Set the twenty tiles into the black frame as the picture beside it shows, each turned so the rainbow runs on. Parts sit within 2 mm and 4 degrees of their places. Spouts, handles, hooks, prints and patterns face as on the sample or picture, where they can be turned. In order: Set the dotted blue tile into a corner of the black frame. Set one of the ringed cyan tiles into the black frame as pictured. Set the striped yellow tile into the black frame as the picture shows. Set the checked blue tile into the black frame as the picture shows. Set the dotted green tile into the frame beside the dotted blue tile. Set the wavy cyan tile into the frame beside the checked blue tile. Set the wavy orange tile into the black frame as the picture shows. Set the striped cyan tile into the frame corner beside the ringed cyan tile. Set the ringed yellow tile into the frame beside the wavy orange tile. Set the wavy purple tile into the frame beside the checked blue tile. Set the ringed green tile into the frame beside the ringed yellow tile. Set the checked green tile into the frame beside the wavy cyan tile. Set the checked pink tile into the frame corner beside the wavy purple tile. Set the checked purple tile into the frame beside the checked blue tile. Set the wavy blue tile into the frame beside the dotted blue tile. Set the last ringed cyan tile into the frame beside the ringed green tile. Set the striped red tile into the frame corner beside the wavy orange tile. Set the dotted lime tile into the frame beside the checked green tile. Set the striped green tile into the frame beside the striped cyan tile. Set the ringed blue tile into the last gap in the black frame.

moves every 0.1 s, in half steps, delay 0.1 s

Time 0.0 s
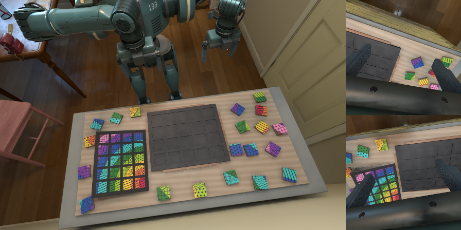C566 R469623351501600500597499524110e395581363 L540637378500600500597500524110e572576447

hold
B501502499
B503507497
B506514494
B509520491
B512526489
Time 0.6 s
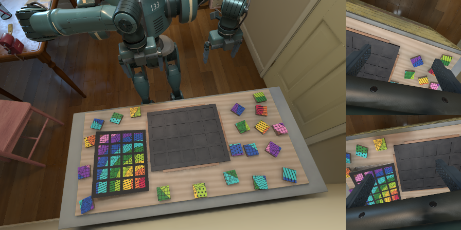C566 R471623350501600500597499523110e397581363 L543637376500600500597500523110e575576445

B514531487
B515534485
B515535484
B515535485
B515533486
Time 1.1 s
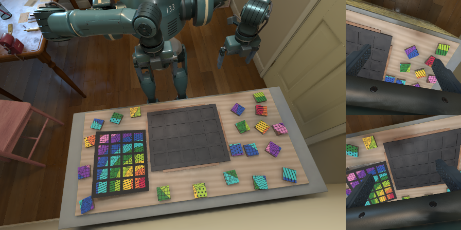C566 R484623345501600500598499518110e410581362 L557637368500600500598500518110e591576436

B514531486
B512526488
B509521491
B506514494
B503507497
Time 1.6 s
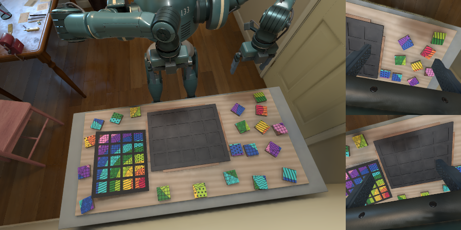C566 R495623341501600500599499514110e422581361 L569637361499600500599500514110e607576427

hold
hold
hold
L502500498
L507500497498498502500
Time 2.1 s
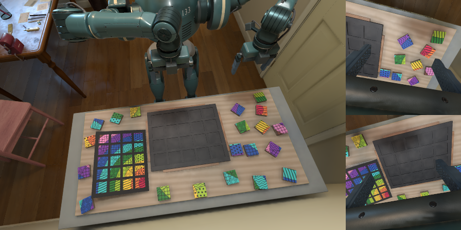C566 R495623341501600500599499513110e423581361 L569637360500600500599500513110e608576425

L511500494495496503500
L516498491491492502500
L521498486489490504500
L526498483487488506500
L532498482486486508500
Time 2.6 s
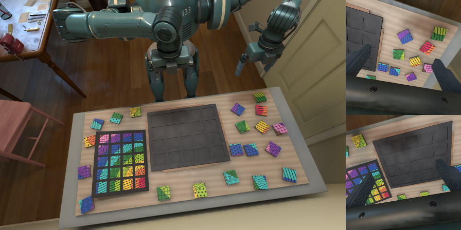C566 R495623341501600500599499513110e423581361 L573637358497600493598504519110e611579428

L539498479484484507500
L543498478482482509500
L545500476480482510500
L552502475477480512500
L556504474475476512500
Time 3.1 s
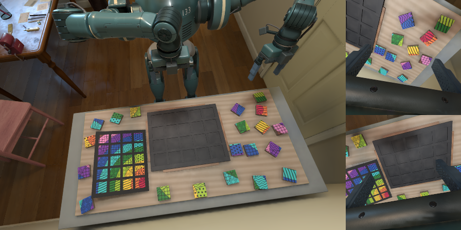C566 R495623341501600500599499513110e423581361 L584636352491597477593517533110e617587434

L558506472475476514500
L559510471475474515500
L561516471475474515500
L559520471474474517500
L557526468474474519500
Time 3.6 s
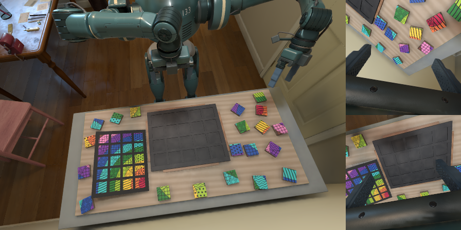C566 R495623341501600500599499513110e423581361 L600639345487587453580537547110e623604442

L554530463474474519500
L548536460472474519500
L543538455470476519500e497606504
L534538448466478518500e490614490
L523534435463482513500e483610482
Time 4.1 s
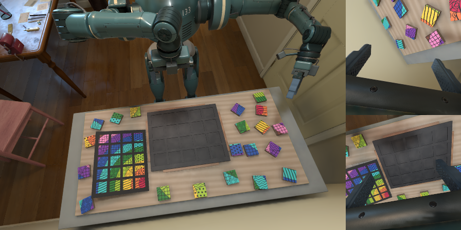C566 R495623341501600500599499513110e423581361 L614648335486570430560563550110e625629446

L512532427461484511500e475608473
L495522420458488506500e465608461
L476512412455492503500e457604449
L455496406451494499500e449596439
L433480402448496494500e442586430
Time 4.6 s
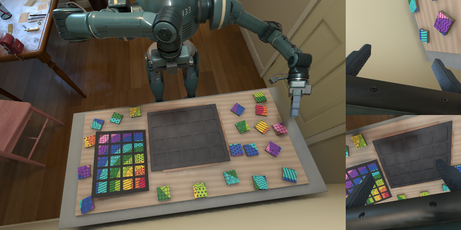C566 R495623341501600500599499513110e423581361 L614655315491538408550582529110e618657437

L409460401443500491500e434576420
L387442401441504489500e428560409
L369426406440508482500e429538403
L363422417442510475500e441512405
L356430432445516469500e456492412
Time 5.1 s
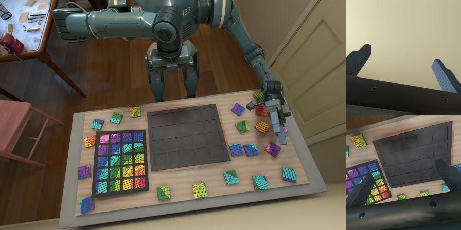C566 R495623341501600500599499513110e423580361 L587642289489490401559580486110e601674415

L353446449450522462500
L350466465458530455500e479464431
L347488481463536448500
L344516495471544441500e493446442
L352544506477548439500e492446446
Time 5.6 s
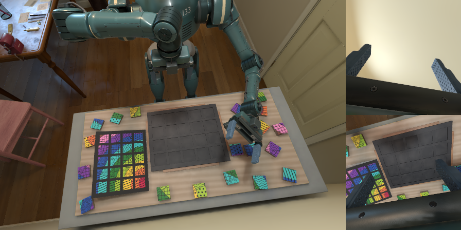C566 R495623341501600500599499513110e423580361 L548633278456464418572540443110e592668395

L373570516486548434500e493444452
L396594523493548429500e492442456
L426614526502548427500e491440460
L460626529510544425500e493440464
L495628527515538423500e492440468
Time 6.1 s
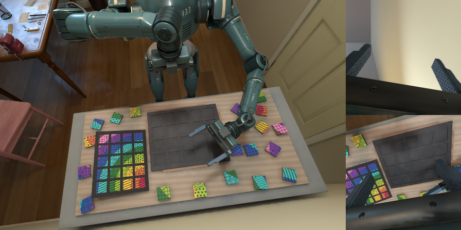C566 R495623341501600500599499513110e423581361 L519654283413499450550497413110e589654382

L527624528519532422500e491442474
L552614524521524423500e489444473
L571596522523518425500e488446479
L584576518522514429500e482448476
L591554515521510431500e478454477
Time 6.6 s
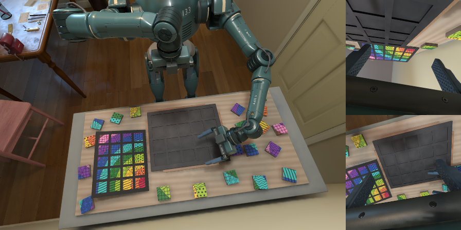C566 R495623341501600500599499513110e423581361 L529683290425563478521491403110e587640375

L591536513519508434500e477456481
L590518511516504440500
L584504506513502445500
L577492504511500451500
L567484503508500457500
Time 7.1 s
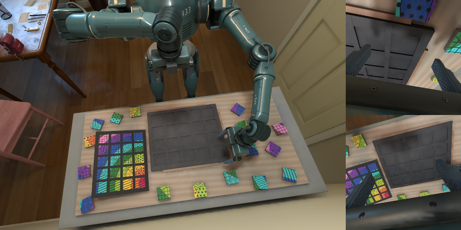C566 R495623341501600500599499513110e423581361 L552689293468595494512498401110e581628370

L561480501507498463500
L549480501506498469500
L538482501503498474500
L526486501501498482500
L518490501502498490500
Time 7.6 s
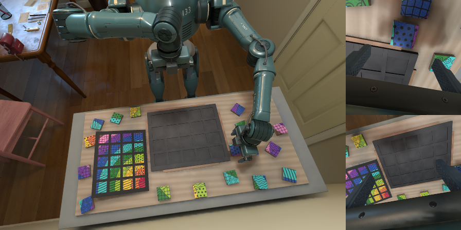C566 R495623341501600500599499513110e423581361 L565685294497600499513500401110e577621368

hold
L502500498500500498500
hold
L500500500
L500500502500500500460
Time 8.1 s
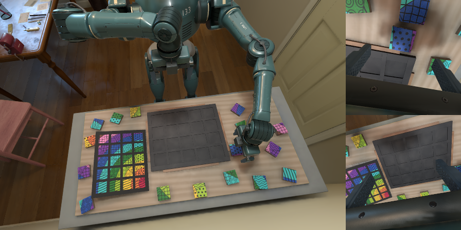C566 R495623341501600500599499513110e423581361 L567684294500600500514500401110e576620368

L500510500500500500460
L500526500500500500460
L500536500500500500463
L500538500
L500532500500500502500
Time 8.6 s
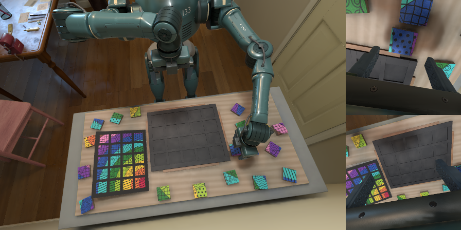C566 R495623341501600500599499513110e423581361 L567689294500600500514500401078e576623368

L500524500
L500514500
hold
L498502500
hold
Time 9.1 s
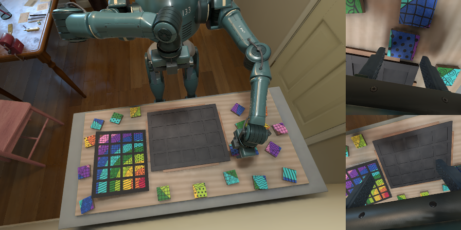C566 R495623341501600500599499513110e423581361 L567694294499600500514500401063e575626367

hold
L504500503
L507500505500498500500
L513500509
L514500511
hold
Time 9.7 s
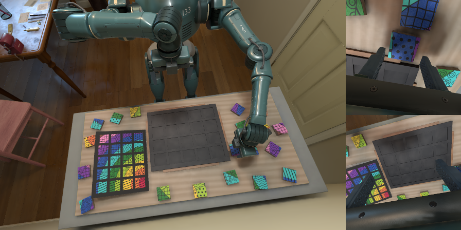C566 R495623341501600500599499513110e423581361 L568694295500600500515500401063e577625368

L504500503
hold
hold
hold
L498518498500498500500
L497534495
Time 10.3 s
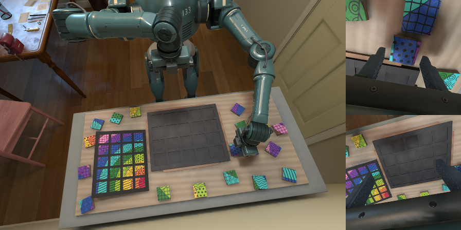C566 R495623341501600500599499513110e423581361 L569694296500600500515500401063e579625369

L496538497
L498528498500500500486
hold
L500506500
hold
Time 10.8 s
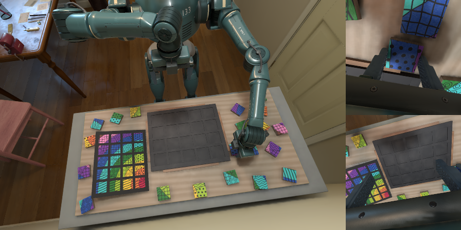C566 R495623341501600500599499513110e423581361 L569701295500600500516500401054e576629368

R500500500500500500460 L502498500
R496502499500500500460 L500490500500500500495
R490506498502502500460 L500478500
R476518497504504501464 L496466501500502500500
R458530496506504501500 L489460504500506500500
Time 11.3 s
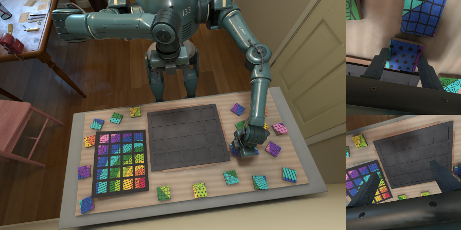C566 R494624341501600501599499512086e422581361 L569698295500600500516500401054e577628368

R436542494508506502500 L471458513500516500500
R420548493510508500500 L451462521500526500500
R410556493512508500500 L427472531500538500500
R406558490512508502500e424538514 L407486537502544500500
R404560490512508502500e427534521 L398496542502548498500
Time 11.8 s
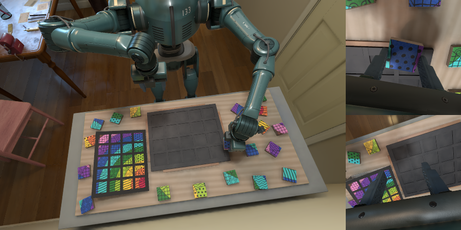C566 R475636339501600509600499506063e407589361 L556689300500600499493499400054e581621370

R406560490512510500500 L392500542502548498500
R406560492512510500500 L390500544500548500500
R404560490510508502500 L388502544500548502500
R406560490510508502500 L390502542502548500500
R406562490512508500500 L388502544502550500500
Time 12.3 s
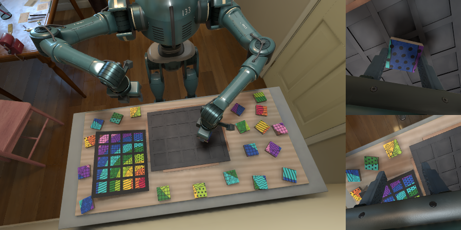C566 R450652336501598519600499498063e389600367 L528688311500600500452500412054e576619368

R404564490512508500500e453538532 L388500544500550500500
R404566490510510500500e459530533 L392500544500548500500
R406570490510510500500 L392500544500548500500
R406574490510508500500 L390502542502548500500
R406576490510508500500 L390502542502548500500
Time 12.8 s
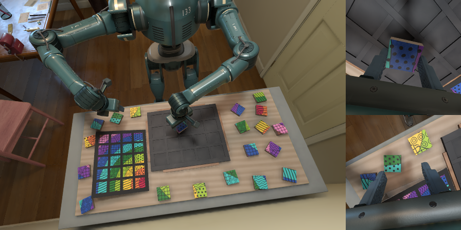C566 R425669333504596529599499490063e377610375 L499688322500600500419500442054e562620364

R406572490510508500500 L392502540500548500500
R406564490511508498500 L401504538498546500500
R410558491511508498500 L416510533500542500500
R420550493510508500500 L441520523500532500500
R436540494508508500500 L463526513500522500500
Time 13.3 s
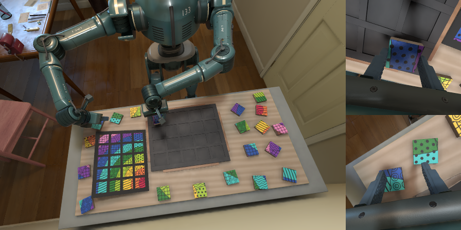C566 R401687331508592538598499482063e372618379 L473690332500600500402500479054e542622363

R456530494506506501500e505506495 L482526507500512500500
R476520495e505502493 L493520503
R490510498500500500500e503498496 L500512500
hold
R500502500
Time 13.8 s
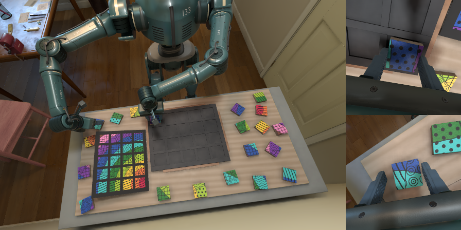C566 R393693330509591541598500479063e373620378 L470695333500600500401500487054e537625363

L500500500
hold
hold
hold
R501512496 L504504503500498500500
R503524494500502500500 L509508506500496500500
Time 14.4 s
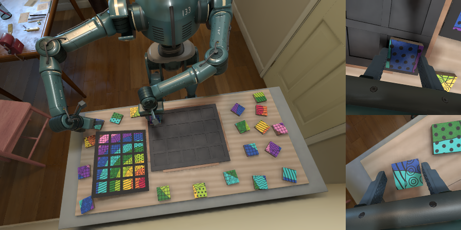C566 R393693330509591541598500479063e373620378 L470695333500600500401500486054e537625363

R503526496 L507508503
R500520498 L504506503
R498514500 L500506500
R500508500 L500508500
L500510500
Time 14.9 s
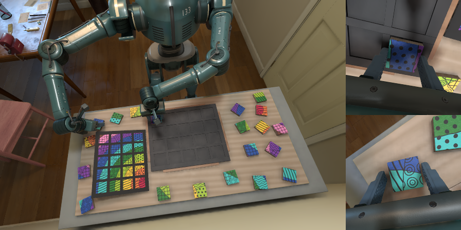C566 R393699329509591541598500478063e374622376 L471697334500600500401500485054e538626363

L500510502
hold
hold
L500500500500500500500
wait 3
R500500500500500500485 L500500500500500500510
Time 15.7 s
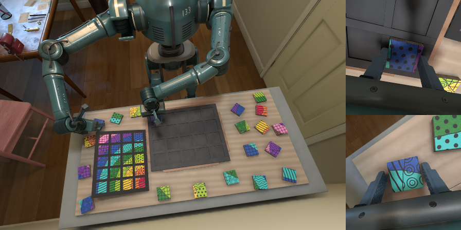C566 R393699329509591541598500478063e374622376 L471698334499600500401499485054e538626363

L500500500500500500503
hold
hold
hold
R500492500 L500494500
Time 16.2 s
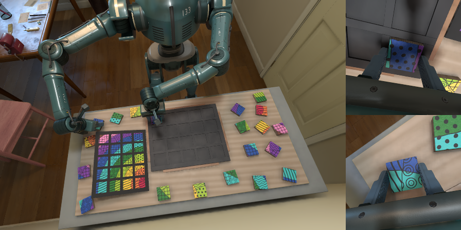C566 R393699329509591541598500478053e374622376 L471698334499600500401499484057e538626363

R500482500 L502486500
R504468499500502500500 L508476500500506498500
R511460498500506500500 L516472499500512498507
R527452497502520500500 L535476499500524500500
R546448495502536500500 L558484495502536500500
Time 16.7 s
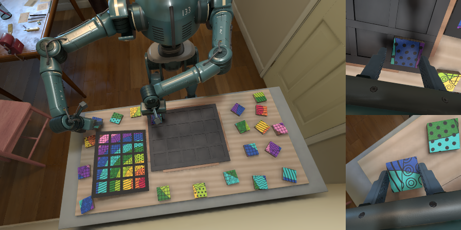C566 R394692329511591541597500475053e373621377 L473693334500600500400500491063e540624363

R576448488500550500500 L581494493502548498500
R597452484500562500500 L598498490502554498500
R612464481500568500500e505482497 L608500490502558498500
R618480478500570500500 L610500491502558498500
R621492474500572500500 L607500492500558498500
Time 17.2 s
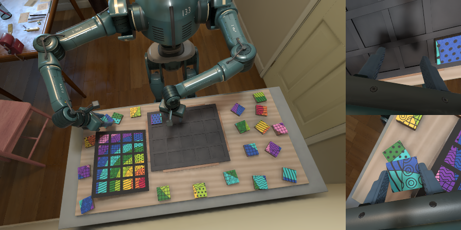C566 R417680325529591531573500431053e373617377 L497691332500600501407500535064e560621363

R621498472500572500500 L608500490500558498500
R622500470498572500500 L608500490502558498500
R624502469498572500500e530482469 L610500490502558498500
R625502465498572500500e540476463 L610500489502558500500
R623502463498570500500 L610500489502560500500
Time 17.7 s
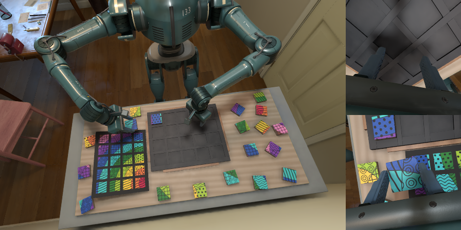C566 R449680318541591507517500401053e378614372 L525691330500600500437500577064e583621371

R624502461498570500500 L608500490502558498500
R624502459498572500500 L608500490500558498500
R625500455498572502500 L608500488500558498500
R627500453498572502500e629454445 L610500489500560498500
R626500451498570500500e643458454 L608500490502558500500
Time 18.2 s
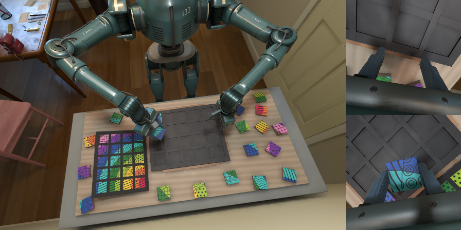C566 R482680308537591481455500411053e398607358 L554691327500600500484500599064e599621382

R626502447498572500500 L610498489502558500500
R627506445498572502500 L610498489500560498500
R627514445498572502500 L608500490500560498500
R614524448496566501500 L604502489502558498500
R598534454496560499500 L598504490502554500500
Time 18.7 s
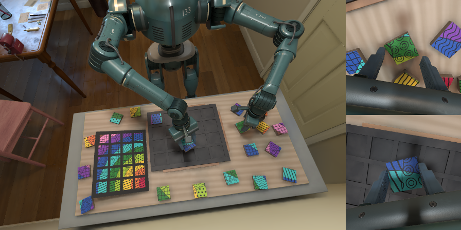C566 R514682295519591464411500454053e439603350 L583691324500600500536500593064e609622392

R576540464496550499500 L589510491500552500500
R556542474498536500500e593584524 L581516491500550500500
R531536486498522502500e557570519 L560520493500540498500
R509528494e527542509 L535520497500526498500
R501514496498504500500e506518501 L517514497500514498500
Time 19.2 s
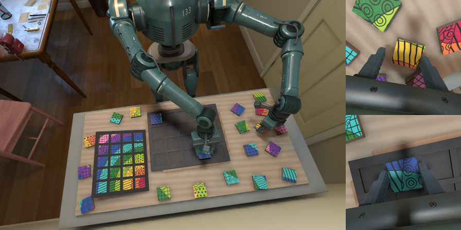C566 R529691288505591458401500487053e468621355 L603695323500600500570500571064e611624395

R498506498 L506506499
R498504500 L500504500500502500500
hold
hold
R500502500
R502508500 L500502502
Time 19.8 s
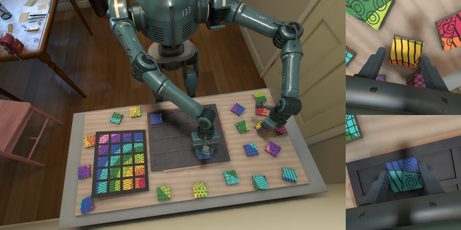C566 R529693288505591458401500487053e468623355 L604697323500600500573500568064e611625395

R502514502 L501506504500498500500
R502514502 L503508505
R500510500 L503510505500498500500
R500510500 L501514504
R500510500 L500518502
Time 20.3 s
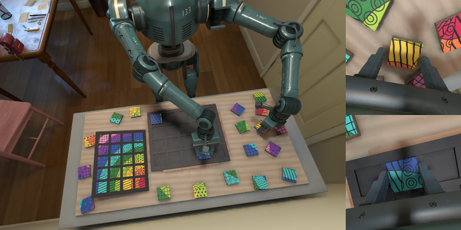C566 R530696288505591458401500487053e469625355 L605698323500600500572500569064e612626396

L500514500
R500504500
hold
hold
R500500500
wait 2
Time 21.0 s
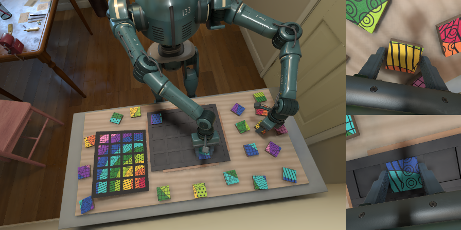C566 R530696288506591458401500487053e469626355 L605701324500600500572500569064e612627396

hold
R500500500500500500510 L500500500500500500485
R500500500500500500503
hold
hold
R500496500 L500496500
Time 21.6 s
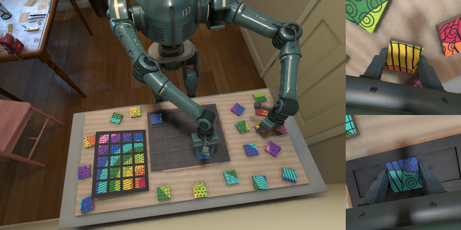C566 R530696288505591458401500487056e469626355 L605701324500600500572500569054e612627396

R500488500 L500486500
R496478501 L498474500500498500500
R489470504502500500500 L496464499500494500500
R478464510504500501507 L490458500498484500500
R459466521508500502500 L477458502498466500500
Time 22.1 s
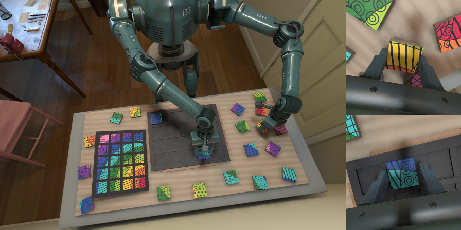C566 R528692289505591459401500487056e467622354 L604695324500600500570500571054e612625396

R439470529510500502500 L461464503500446500500
R422476536512500500500 L440478503500428500500
R411480542512500500500 L428488503500418502500
R404482545514500503500 L424496504500414502500
R403484547514500503500 L420500503498412502500e484492479
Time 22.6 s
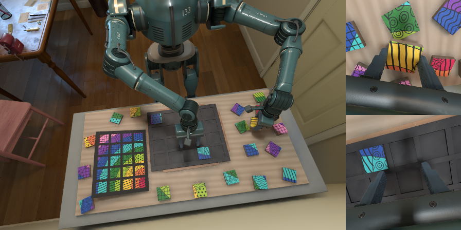C566 R510685298505594466401500487063e447609350 L591688324500600500520500598054e611622395

R404484545514500503500 L418502505498412500500
R402484544514500503500 L420500505498412502500
R402484546514500503500 L420500503500412502500
R403484547514500501500 L420500503500412502500
R403484547514500503500e411480530 L420500503498412502500
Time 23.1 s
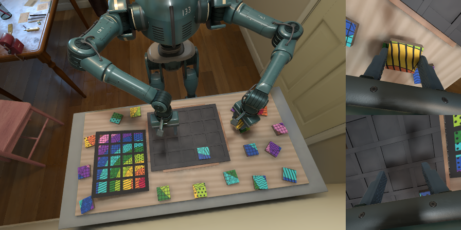C566 R485680309503597477401500487063e422601351 L570688325500600500445500584054e607621389

R402484546514500503500e414482534 L420500505498412500500e467492471
R403484547514500503500e413488540 L420500503498412500500
R404484545514500503500e416494543 L424504502498414502500
R404486545514500503500 L432508503500416502500
R406486543514500503500 L444514504500426502500
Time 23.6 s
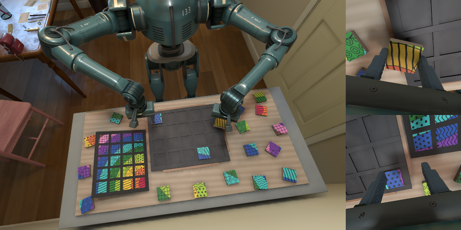C566 R460676321501599488401500487063e399597361 L549689325500600500402500521054e598620381

R410490544514500503500 L461522501500446502500
R417492539512500502500e429530550 L478528500498466502500
R435494530510500502500 L490526500500484500500
R453498522508500502500 L498518500500494500500
R473500513506500501500
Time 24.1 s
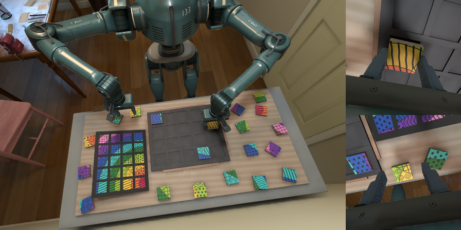C566 R439673331500600498401500487063e380602374 L541694326500600501401500485054e593623377

R489500506 L502504500
hold
hold
R500500498
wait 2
L502504500
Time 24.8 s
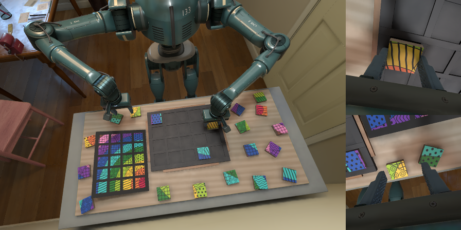C566 R437673332500600500401500487063e378603376 L542695326500600500401500485054e593624377

L502510502
L502512502
L500510500
L500508500
L500508500
